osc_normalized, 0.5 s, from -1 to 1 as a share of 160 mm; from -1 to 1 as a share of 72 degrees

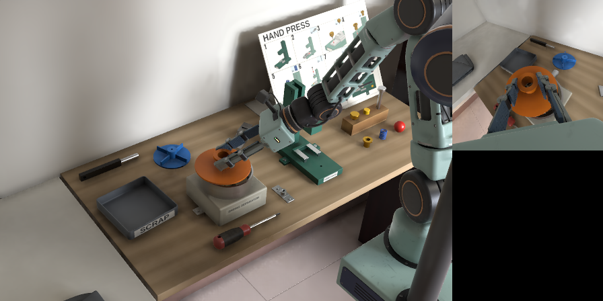R 499 158 940, 51 59 -62, 76 -65 1, 46. Base. Camera -466 935 1949, 61 -49 -63, -61 -79 3

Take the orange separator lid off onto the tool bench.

[-0.227, 0.681, -0.042, -0.002, 0.004, 0.094, 0.47, 0.000, 0.000, 0.000]
